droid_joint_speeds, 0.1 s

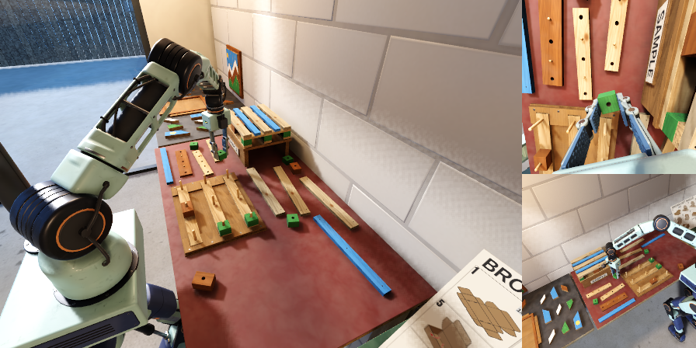R joints -37 57 30 67 -27 63 -42, 413 503 87, 0 1 -100, 94 34 0, 35. Torso joints 353. Base. Camera 219 -402 630, 31 75 -59, 92 -39 -1

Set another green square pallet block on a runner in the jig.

[0.02, -0.64, -0.01, 0.95, 0.16, -0.31, 0.67, 1.00, 0.000, 0.000, 0.000, 0.00]
